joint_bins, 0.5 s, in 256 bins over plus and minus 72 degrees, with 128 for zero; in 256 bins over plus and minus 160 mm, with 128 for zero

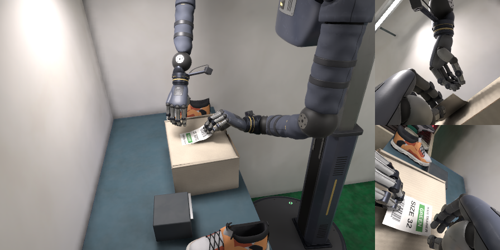R joints 90 14 -143 90 -1 -1 89, 468 -10 192, 2 0 -100, 22 97 1, 10, tips 15 34 124, 21 59 125, 4 60 125, -13 60 122, -27 62 109. L joints 6 11 -83 70 -95 -91 116, 382 19 167, 90 13 -42, -42 1 -91, 0, tips 15 -42 123, 21 -53 125, 4 -53 124, -13 -49 120, -28 -51 109. Torso joints 929. Base. Camera 440 870 718, 2 -85 -53, -100 3 -8

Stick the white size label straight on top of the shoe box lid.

116 118 130 115 129 126 127 27 128 128 128 128 128 128 128 128 128 128 128 128 128 128 128 128 128 128 128 128 128 128 0 128 129 129 128 129 128 128 128 128 128 128 128 128 128 128 128 128 128 128
